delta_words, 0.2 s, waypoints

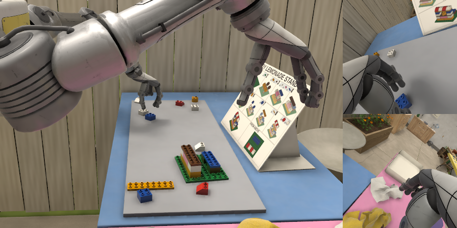R 191 185 617, 0 100 0, 100 0 8, 104, tips 9 -10 133, 25 112 135, 7 113 135, -11 113 131. L -76 452 1363, 0 100 -1, -76 0 -64, 43, tips 14 -21 134, 26 -80 136, 7 -80 135, -11 -43 71. Base. Camera 538, 1 34 94, 100 -2 0

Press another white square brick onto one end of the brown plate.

R right 0 L left 21 down 7 away 57 tipaway 1 ccw 4 close 1t500500500i500499500m500500500r500501500 B500500500
